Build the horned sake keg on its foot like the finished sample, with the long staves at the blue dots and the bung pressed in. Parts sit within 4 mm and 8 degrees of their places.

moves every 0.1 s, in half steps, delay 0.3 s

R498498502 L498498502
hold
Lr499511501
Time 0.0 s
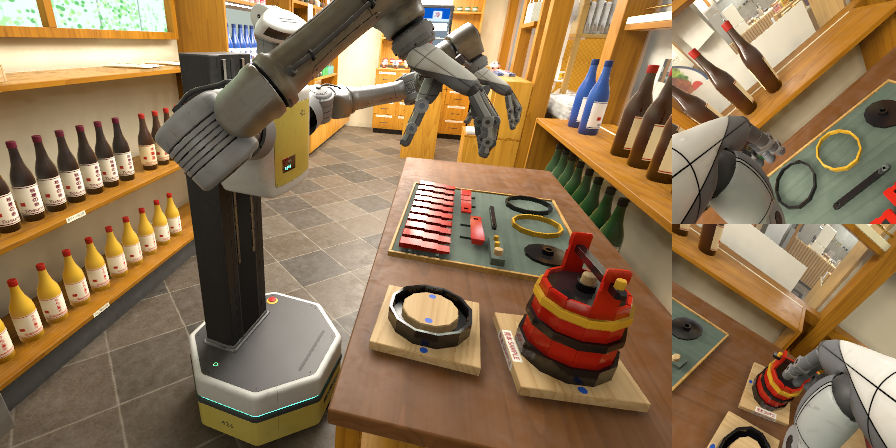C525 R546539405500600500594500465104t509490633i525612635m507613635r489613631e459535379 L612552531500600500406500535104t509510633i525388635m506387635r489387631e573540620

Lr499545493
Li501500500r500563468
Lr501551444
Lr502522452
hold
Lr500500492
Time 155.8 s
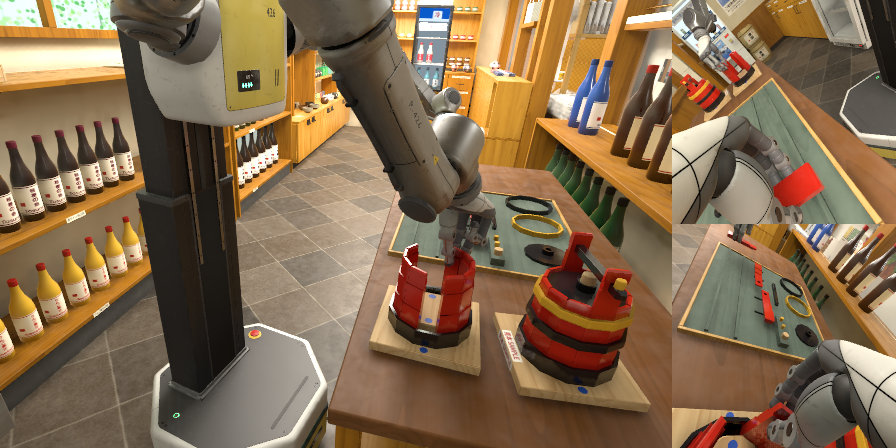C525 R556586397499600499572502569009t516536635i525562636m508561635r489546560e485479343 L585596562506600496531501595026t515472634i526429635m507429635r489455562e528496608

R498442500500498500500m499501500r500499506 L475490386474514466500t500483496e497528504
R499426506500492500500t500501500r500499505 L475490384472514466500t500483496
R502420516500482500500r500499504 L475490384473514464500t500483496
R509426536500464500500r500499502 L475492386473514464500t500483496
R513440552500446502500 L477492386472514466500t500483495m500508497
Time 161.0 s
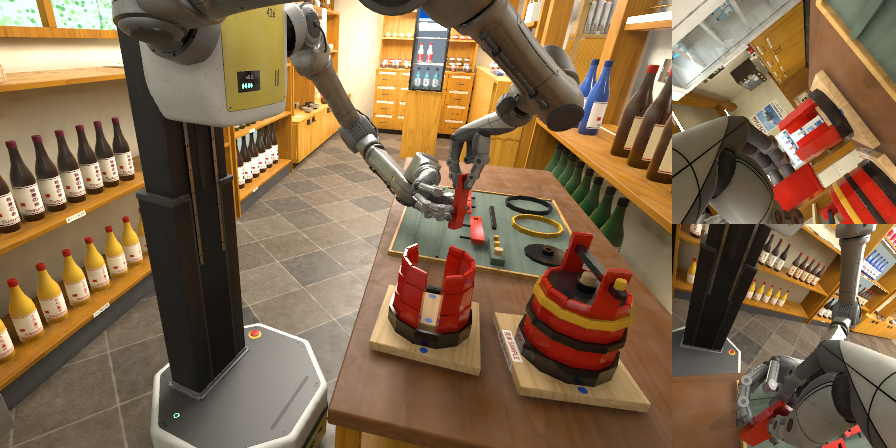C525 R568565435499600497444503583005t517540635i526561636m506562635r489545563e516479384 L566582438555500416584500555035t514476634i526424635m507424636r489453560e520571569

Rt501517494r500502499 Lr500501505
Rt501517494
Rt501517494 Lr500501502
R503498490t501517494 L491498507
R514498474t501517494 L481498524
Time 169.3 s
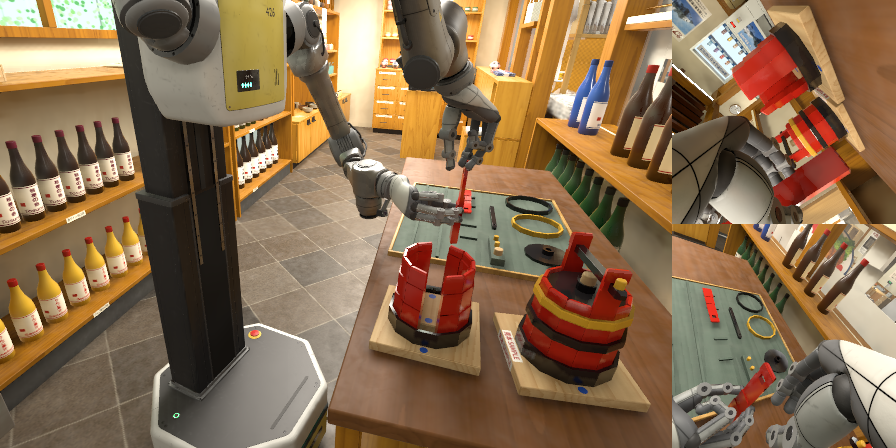C525 R560551425496600501593503535021t516532635i526569636m507570635r489544571e493438372 L566582436597500476524501597025t515471634i526430636m507430635r489453560e511580558

R516484528496552499500e518488579 Lt501483496
R509490519496538499500e513496554 Lt501483496
R505494511498520500500e510500530 Lt501483495
Lt501483495
Lt501483495
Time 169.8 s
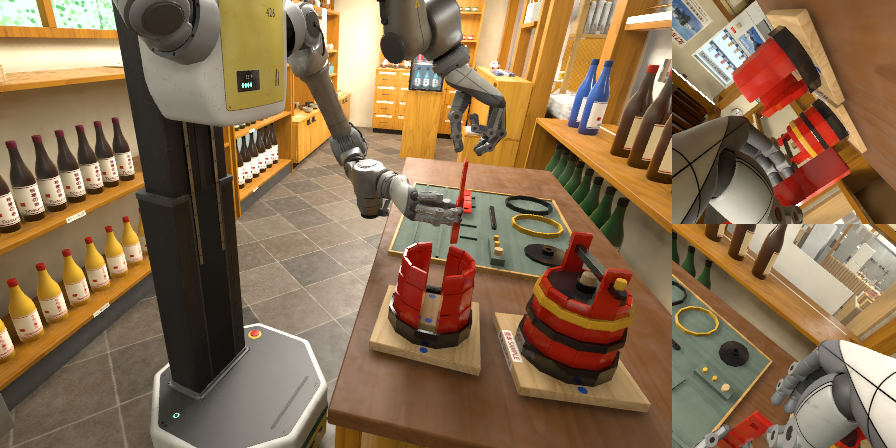C525 R567546435497600501598503480021t516532635i526569636m507570635r489544571e499428399 L566582436597500475525500597025t515471634i526430636m507430635r489453560e512580558

Lt501484496i498509497
Lt501484496
Lt501484496
R496508499e508516485 Lt501483496
R496522499501498496500e519538462 Lt501483496
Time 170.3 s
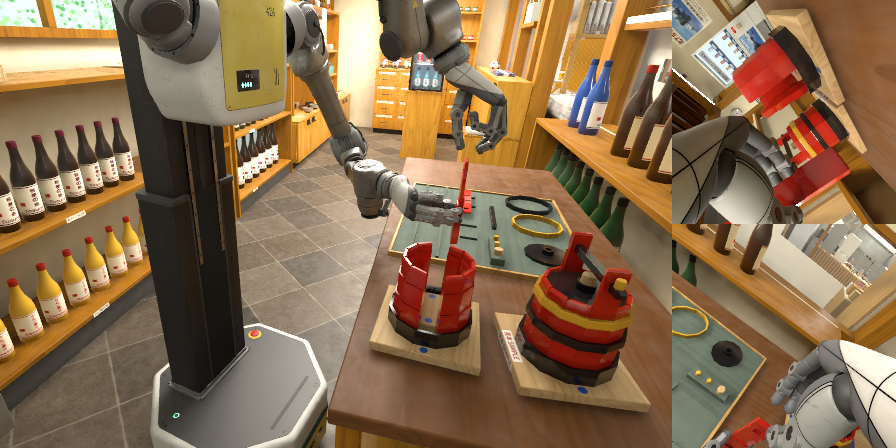C525 R568546436497600501597503475021t516532635i526569636m507570635r489544571e500428403 L566582436597500475525500597025t515471634i526431635m507430635r489453560e512580558

R496534499e527556449 Lt501483496m500508498
R496542497501498496500e529564447 Lt501483496
R496544499e527568453 Lt501483496
R498542502e524568457 Lt501483495
R498540500t501504500i500495500m500497500e521558466 Lt501483495
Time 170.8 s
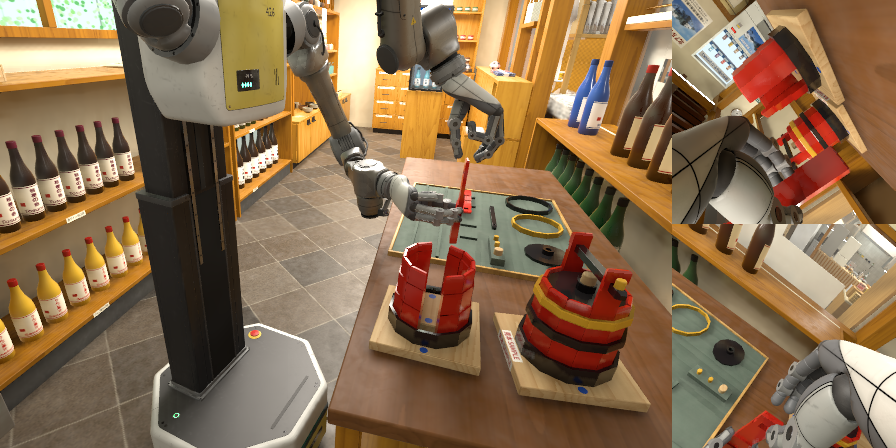C525 R568552436499600501597502476021t516532635i526569636m507570635r489544571e503434396 L566582436597500475525500597025t515472634i526431635m507430636r489453560e512580558

R498538500t501506500i500493500m500495500 Lt501483496i499508498
R498528500t501506500i500493499m500495500 Lt501483496m499508497
R498512500t501505500i500493499m500495500 Lt501483496
Rt501505500i500494500m500495500 Lt501483496
Rt501505500i499499500m500495500 Lt501483495
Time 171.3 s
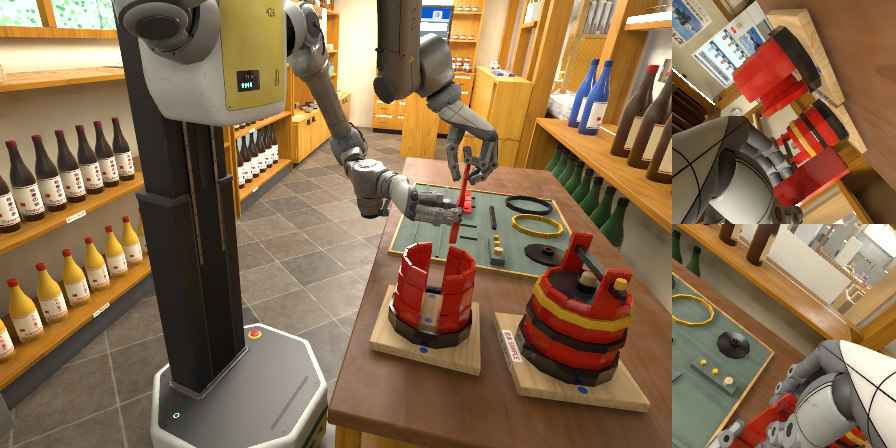C525 R568563436499600501597501476012t516537635i526564636m507566635r489544571e509449387 L566582436597500475525500597025t515472634i526430635m507430636r489453560e512580558

Rt500500499m500495500 Lt501484495i499509497
Rt501503499i499497499m500499500 Lt501484495
Rt501510497i499493498m500497498r500500499 Lt500492499i499504499m500504499
Rt502517495i499491498m499495497r500500497 Lt500499500i500499500m500500501
Rt502520493i498489497m499492496 Lt500500501m500499500
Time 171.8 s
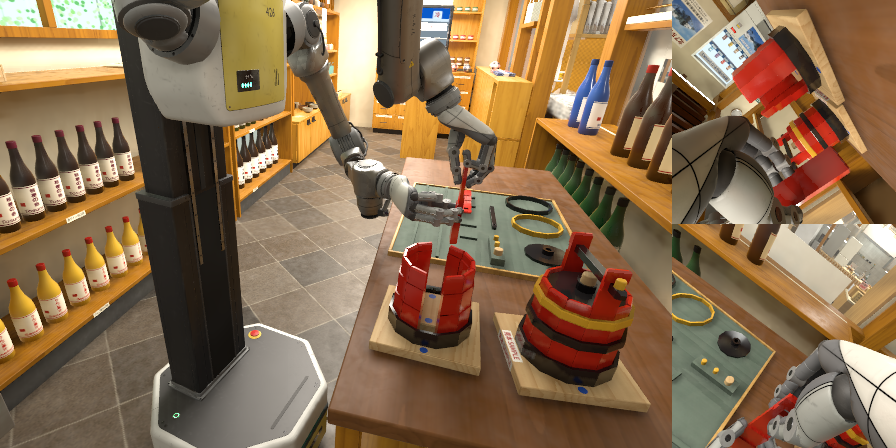C525 R568564436499600501597501476005t517539635i525560636m507560636r489544571e509451387 L566582436597500475525500597025t515472634i526431635m507430636r489453560e512580558

Rt502519493i498489496r500500497 Lt500500499i500499500
Rt502519493m500492496r500500497 Lt500500499i500499500m500499499
Rt502519493r500500497 Lt500501500m500498500
Rt502519493i497491496r500500497 Lt499505500i500495500m500495500
Rt502519493r500501497 Lt499507500i500492500m500492500r500502505
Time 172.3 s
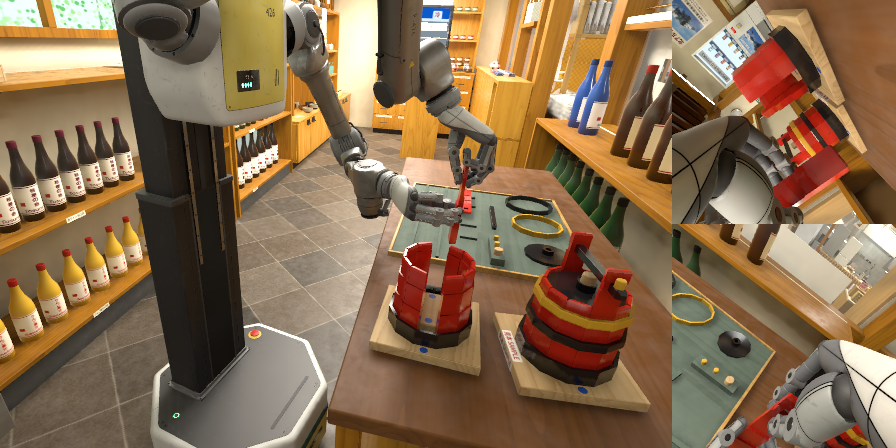C525 R568564436499600501597501476002t517541635i527558636m506560635r489544567e509451387 L566582436597500475525500597028t515473634i526429635m507429636r489453560e512580558

Rt502519493r500501497 Lt499504500r500501506
Rt502518493 Lr500501506
Rt502518493r500501498 Lr500501505
Rt501518493 Lr500502504
Rt501518494r500501499 Lr500501503
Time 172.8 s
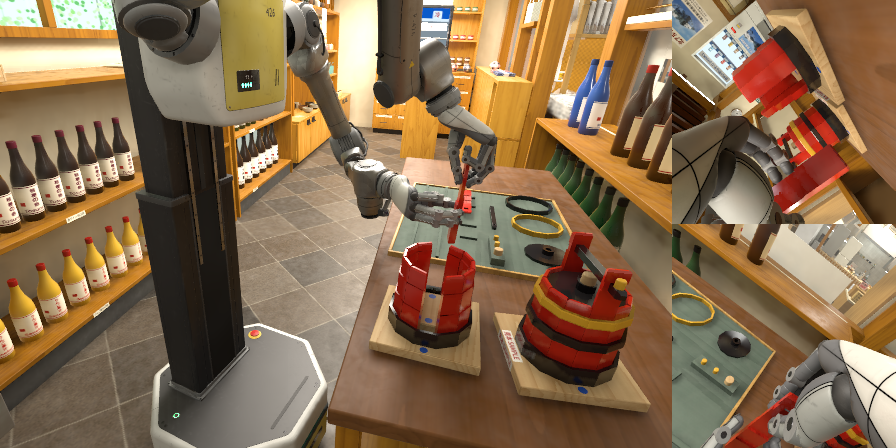C525 R568564436499600501597501476002t517541635i526559636m507560635r489545562e509451387 L566582436597500475525500597042t514479634i526421636m507421636r489455566e512580558

Rt501518494r499501499
Rt501518494e501520480
Rt501518493r500501500e501552450
R496500499t501518493e498578427
Rt501518493e496594427
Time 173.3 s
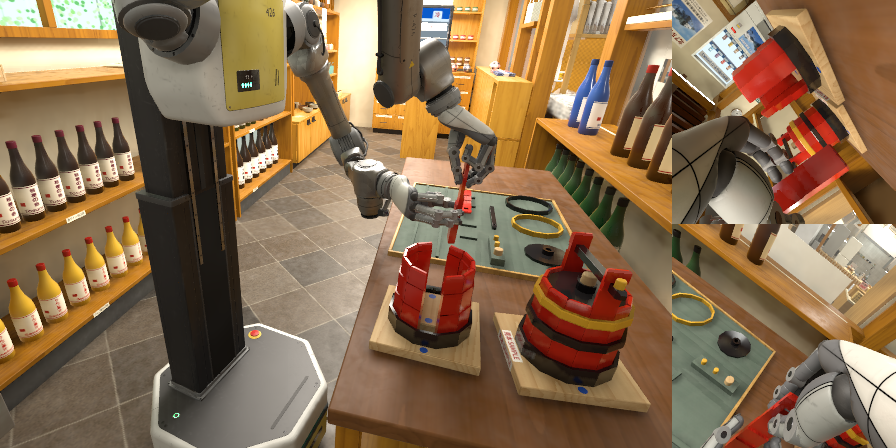C525 R568564436499600501597501476002t517541635i526559636m507560635r489546560e509451387 L566582436597500475525500597042t514479634i526420636m507420636r489456571e512580558

Rt501518493e493602432
Rt501518494e492608442
Rt501518494e489614450
R498500500t501518494e486620458
Rt501518493e482618469
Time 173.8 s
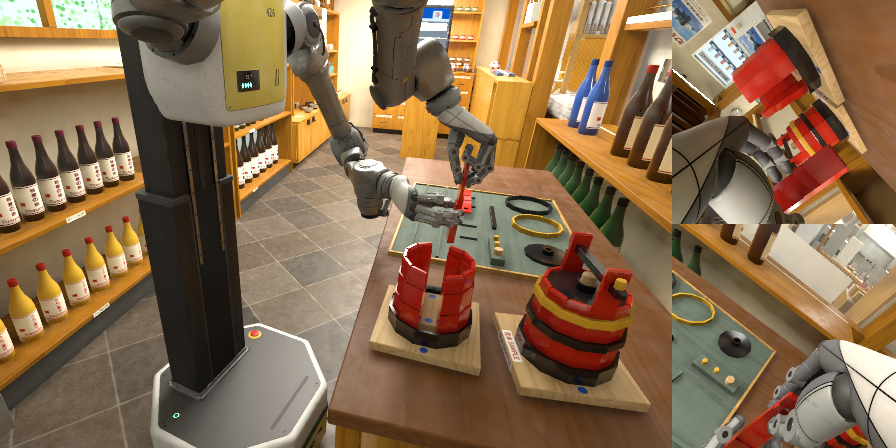C525 R568564436499600501597501476002t517541634i526559636m507560635r489547560e508470371 L566582436597500475525500597042t514479634i526420636m507420636r489456571e512580558

Rt501518493e482620481
Rt501518493e481624493
Rt501518493e479626503
R498498502t501518494e478622515
Rt501518494e476622527
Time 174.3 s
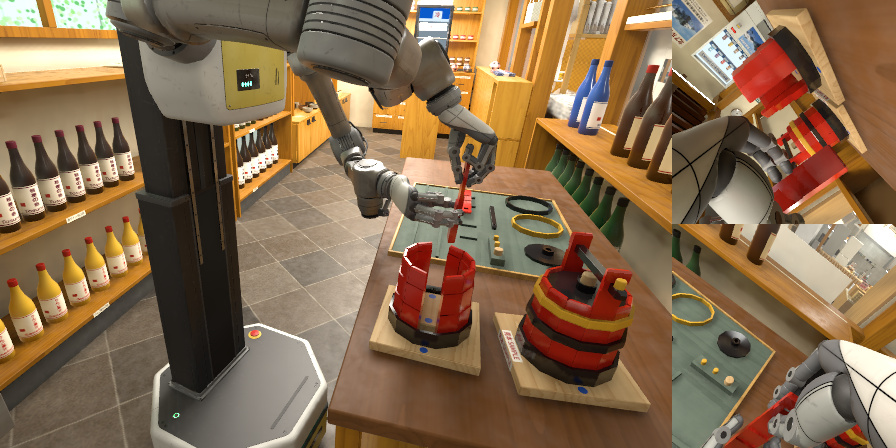C525 R568564436499600501597501476002t517541635i526559636m507560635r489547560e504500361 L566582436597500475525500597042t514479634i526420636m507420636r489456571e512580558

Rt501518494e477616539
R512500498t501518493m499491495e487578535 L485498504
R529498494t501518493 L466498510e489502507
R527478477498490498500t501518493 L465500532495492509500e471504520
R510450455500476498500t501518494m499492496 L480502560487482522500e451506532
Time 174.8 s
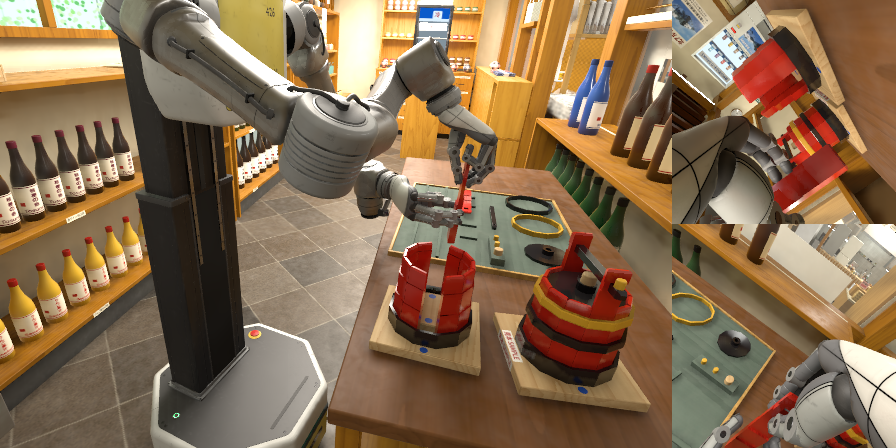C525 R568564436499600501597502476002t517541635i526559636m507560635r489547560e498532366 L566582436597500475525500597042t514479634i526420636m507420636r489456571e512580558

R485426435500464498500t501518494 L505504583481472534500e446506539
R466412425500458500500t501518494 L534504595476466541500e452500538
R457414417500450500500t501518493i498491497 L551506602474462545500e461496535
R452426411500444502500t501518493 L558506605473460547500e471492532
R447444402500440502500t501518493 L560508609473460547500e482490532
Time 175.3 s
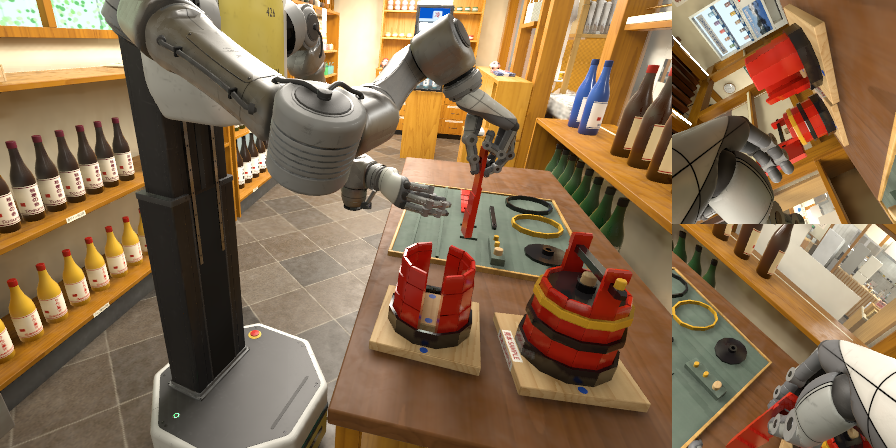C525 R571553425500600500600500495002t517541635i526559636m507559635r489547560e495528359 L563584451598517488510514599042t514479634i526420636m507420636r489456571e503581565

R442464395500436502500t501518494 L558506609473460547500e492486531
R440484391500432502500t501518494e397466438 L560506609473460547500e502482531
R438492389500432502500t501518494 L562506609473460547500e512476532
R440498389500432502500t501518493 L564508610473460547500e520472533
R441498387500432502500t501518493 L564508612473458549500e527466536
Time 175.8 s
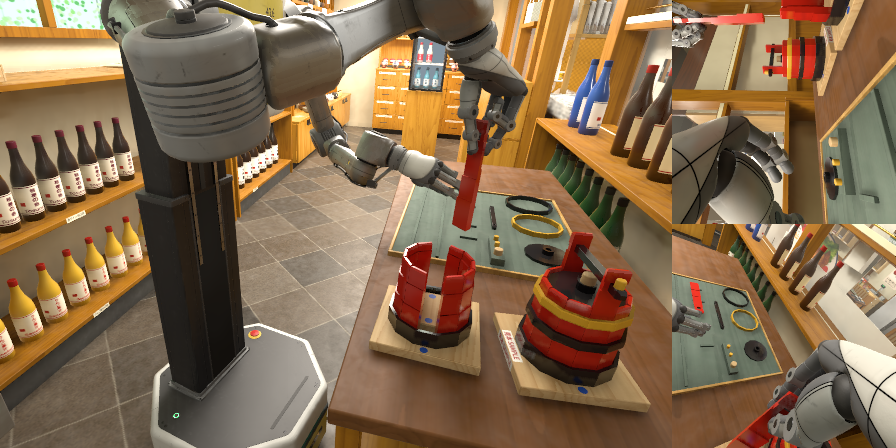C525 R557538399499600498588502547002t517541635i526559636m507560635r489547560e472513336 L578588480581557510466532589042t514479634i526420636m507420636r489456571e496578576

R442504391499434504500t501518493 L563508614473460549500
R443512395499436504500t501518494 L565508616473460547500
R459548428499454504500t500518494 L565508616475460547500
R480592471499478504500t500518494 L565508614475460547500
R496610501t500518493 L559518603476464543500
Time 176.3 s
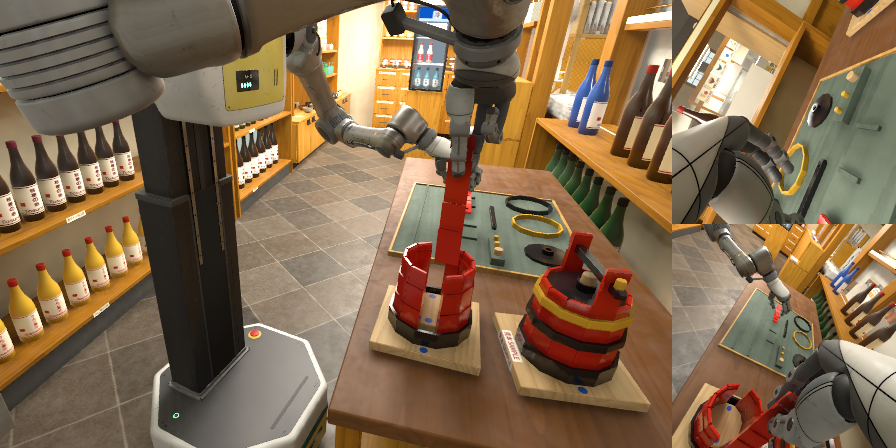C525 R542539370500600497544503590002t517541635i526559636m507560635r489547560e452506327 L593592510543589514426526562042t514479634i526420636m507420636r489456571e501569586

R502600514t500518493 L550532590479470536500
R503574521t500518493 L532542563487480524500
R505548525t500518494 L514542532494488511500
R502524518500500498500t500518494 L503528508
R499508508t500518494 L498512500
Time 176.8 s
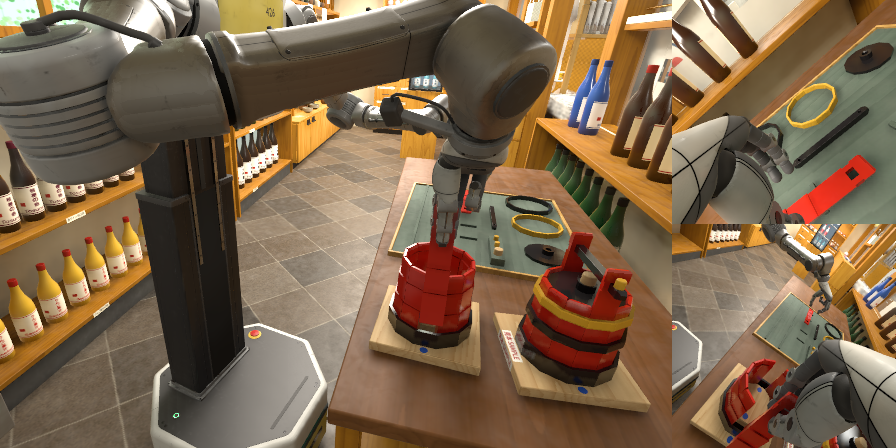C525 R539562365499600497530503595002t517541635i526559636m507560635r489547560e449516328 L607599535503600501405502531042t514479634i526420636m507420636r489456571e509558594

Rt500518493
Rt500518493
Rt500518493
R499498504502502502500t500518493
R503500510506504503500t500518493
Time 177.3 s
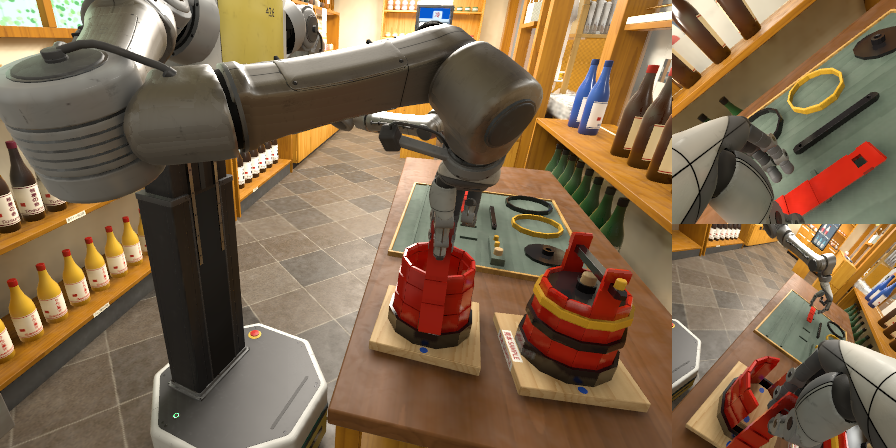C525 R540566368499600497530503595002t517541635i526559636m507560635r489547560e450520329 L608604538500600500404500528042t514479634i526420636m507420636r489456571e509559593

R504502515508504503500t500518494
R504504515t500518494
R504506517t500518494
R504506517t500518493
R501504510t500518493
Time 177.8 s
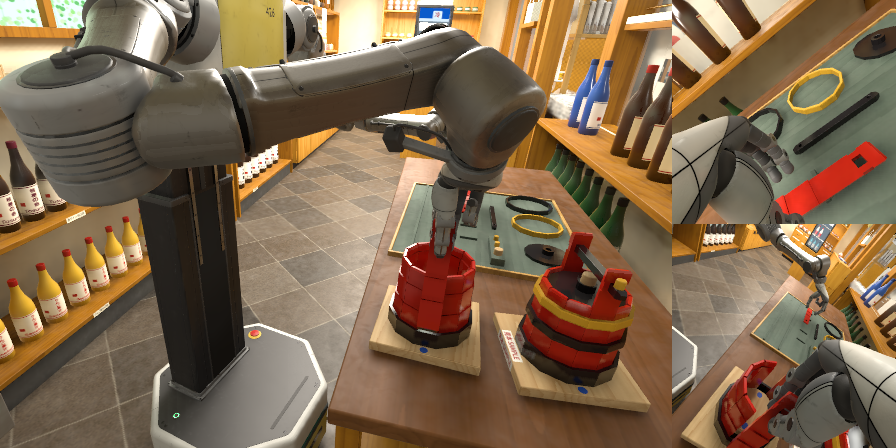C525 R541567370497600501532500595002t517541635i526559636m507560635r489547560e451521330 L608604538500600500404500528042t514479634i526420636m507420636r489456571e509559593

Rt500518493
R498500502t500518493
Rt500518493
Rt500518494
R499500504502500500500t500518494 L500506500
R501506510504498501500t500518494 L500518500502498498500
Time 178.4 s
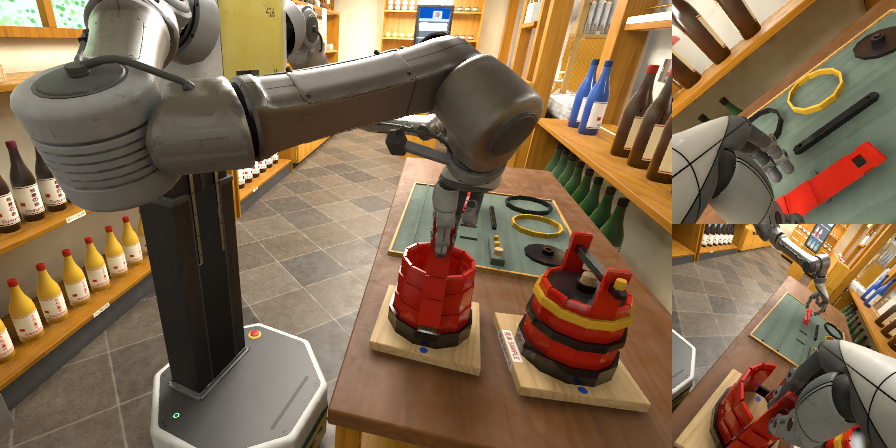C525 R542568373497600501532500595002t517541635i526559636m507560635r489547560e453522331 L608604538500600500404500528042t514479634i526420636m507420636r489456571e509559593

R501512510t500518493 L500526500503496496500
R499514506500498500500t500518493 L498526498
R497516504t500518493i497490496 L498522500
R498518502t500518493 L498516500i499501500m500502500
R498522500t500518494 L498510500t501496500i499505500m500505499
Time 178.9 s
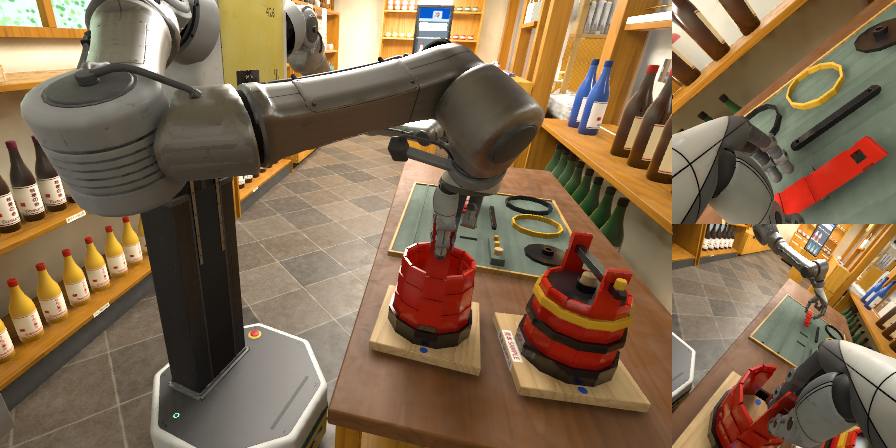C525 R542570374497600503531498595002t517541635i526559636m507560635r489547560e454524331 L609609538501600501404501527042t514479634i526420636m507420636r489456571e509561591

R498524500t500518493 Li500505500m500506500
R496518499t499518493 Lt501496500i500505500m500505500
R496508499t499518493 Lt501496500i500505500m500505500
Rt499518493 Li500505500m500506500
Rt499518493 Lt501496500i500506500m500505500
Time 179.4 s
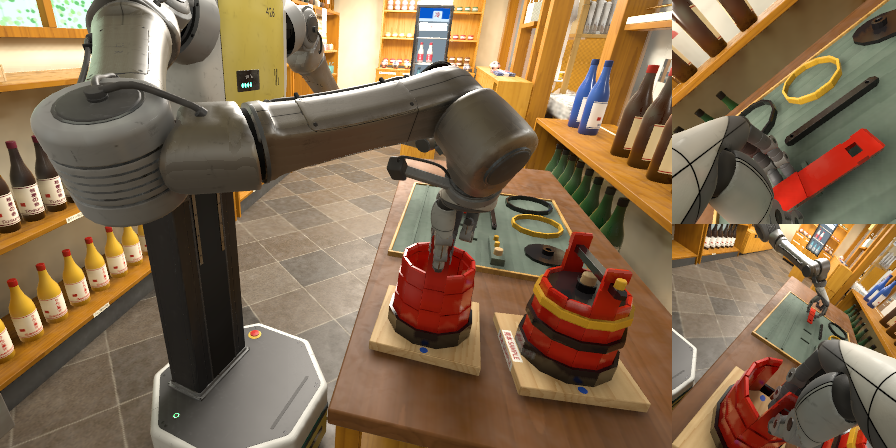C525 R542576375497600503531499595002t517541635i526559636m507559635r489547560e454527332 L608612537501600501404501527034t514475634i526425636m507425635r489456571e508563590

Rt499518493 Lt500501500i500506500m500500499
Rt499518494 Lt500497500i500501500m500502499
Rt499518494 Lt501490498i499503498m500505498r500500499
Rt499518494 Lt502483496i499505498m500508498r500500497
Rt499516494i498492497m499493496 Lt502481495i499508497m499509497
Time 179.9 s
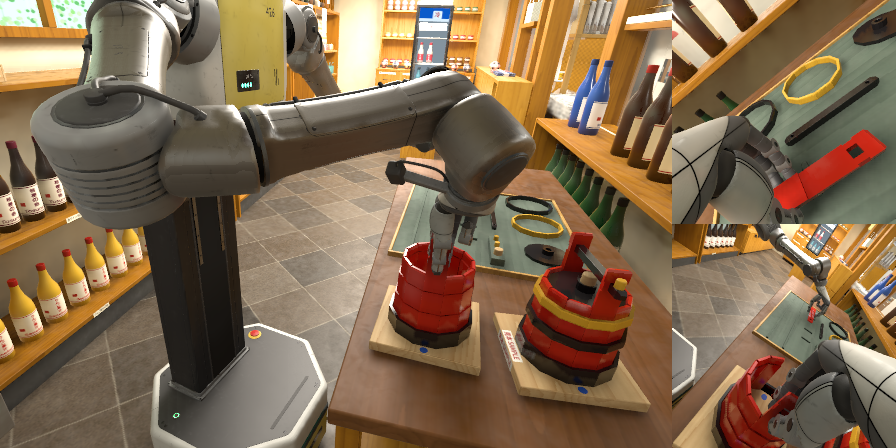C525 R542577375497600502531499595002t517541634i526559636m507559635r489547560e454527333 L608612537501600501404501527028t514475634i526431636m507430635r489456571e508563590

Rt499507498i499496499m500497499 L498484502t501482496i499509498m499509497r500500497
Rt500499500i501500500m501500500 L498464500t501483496m499510497r500500497
Ri500501500m500501500 L495442493498500502500t501483496r500500497
L492424485494500503500t501482495r500500497
Rt500500499i499501500m500501500 L483426461481500504500t501482495m500509496r500499497
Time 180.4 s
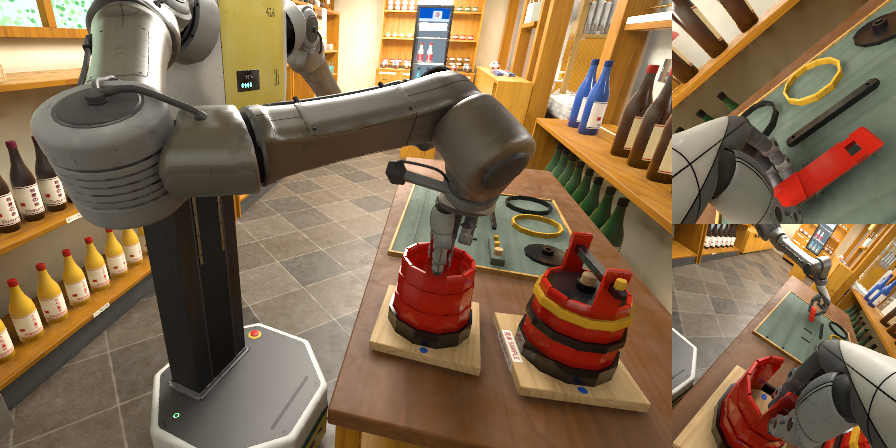C525 R542577375497600502531499595003t517540635i526559636m507560635r489547560e454527333 L608610538501600501404501527025t515472634i526431635m506431635r489456567e508563590

Rt500499500i500502500m500502500 L471438433469500508500t501482495r500499497
R498490500t499495500i500506500m500505500r500499502 L461460412458500510500t501482495
R498476500t499492500i500509499m500508500r500498505 L457474399452500512500t501482495r500499498
R498458500t499494499i500507499m500506500r500499506 L456484395450498513500t501482495
R498440502i500503500r500499506 L456488395450498513500t501483495r499499499
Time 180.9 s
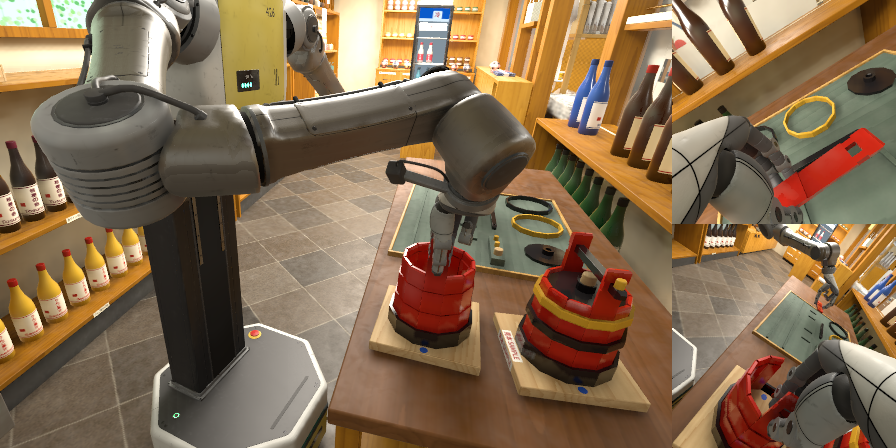C525 R542577375497600502531499595008t516538635i526562636m507562635r489547560e454527333 L604594526497599485404501526025t515472634i526431636m507431635r489455562e510559592

R498426502r500499505 L454488395450500513500t501483495r499499499
R498418502t500501500r500498504 L454488393448500513500t501482495
R506418519e519456494 L454488393448498513500t501482496
R514420542500498500500e538462503 L454490395450498511500t501482496
R529438572498496500500 L454492393450500513500t501482496
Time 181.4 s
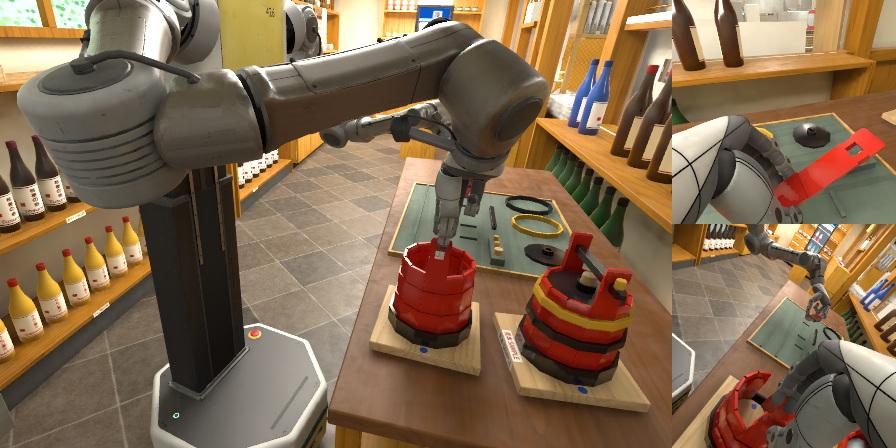C525 R542562375497600502531499595022t515532634i526569636m507569635r489544569e454522331 L592589496487581443403501525025t515472634i526432636m507431635r489454560e504571582

R539466600498496498500 L456492393448500513500t501482495
R546486619498494498500 L456492391448498513500t501482495
R548494622498494498500 L454492393450498511500t501482495
R546494621496494497500 L453492397452498512500t501482495
R546494623496496497500 L457492401454498512500t501482495
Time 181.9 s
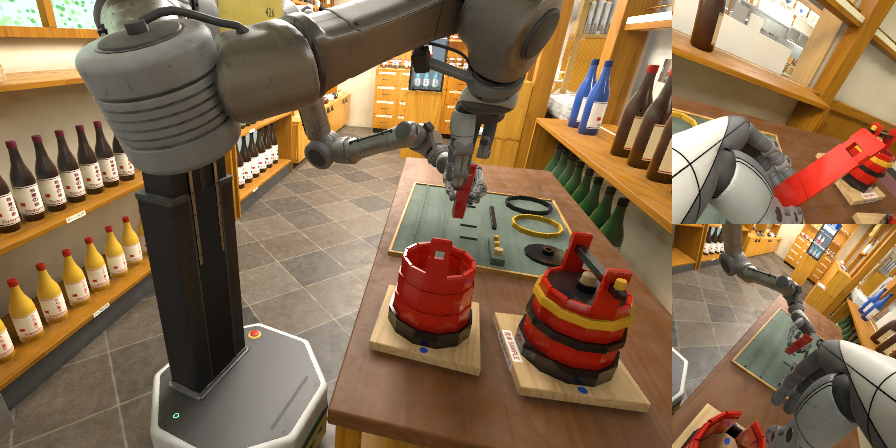C525 R550548392498600501528500596021t516532634i526569636m507569635r489543571e466514333 L580585466479544413403501523025t515472634i526432636m507431635r488454560e493584564

R544494619498496498500 L465494419462500509500t501482495e484510451
R544496611498496498500 L474496440473500506500t501482495e504502482
R534498589498496498500 L484498468485500504500t501482495e510498499
R523498568 L491500489t501482495e508500501
R511498538501498496500 L496498497498500500500t501482495e506500501
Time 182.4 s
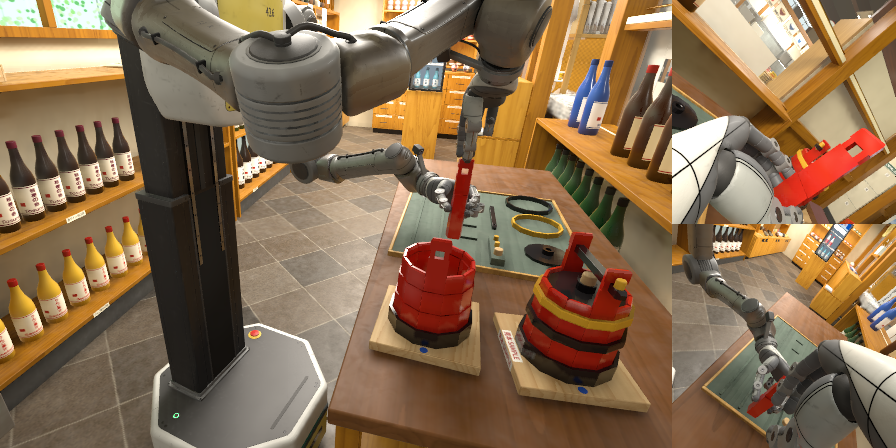C525 R562546423498600498524502597021t516533634i526569636m507569635r489543571e489515349 L569582440478505403403500522025t515472634i526432636m507431635r488454560e483591545

R502498512 Lt501482495e504500499
R498498500500500498500 Lt501482495
Lt501482495
Lt501482495
R498510502500502500500 Lt501482495
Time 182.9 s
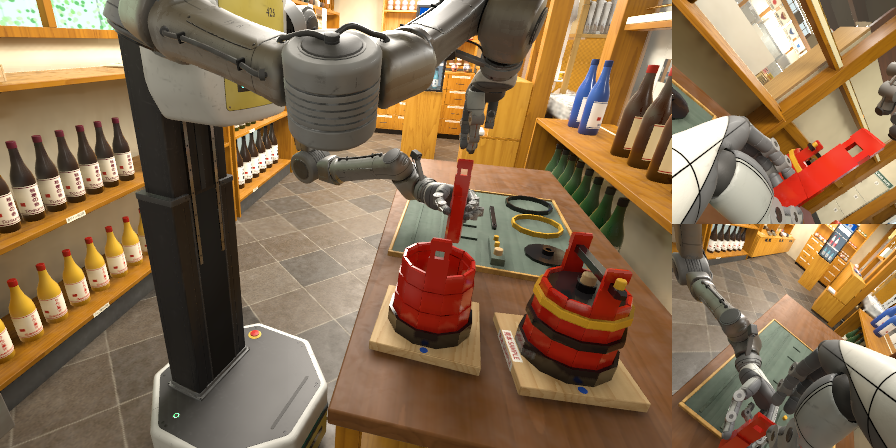C525 R567546436499600497522503598021t516533634i526569636m507569635r489543571e499515359 L568582438478500402402500522025t515472634i526432636m507431635r488454560e484591545

R495526505498504500500 Lt501482495
R493538507496504499500 Lt500482495
R495542505 Lt500482495
R496544501 Lt500482495
R496544499i500498499m500499500 Lt500482495
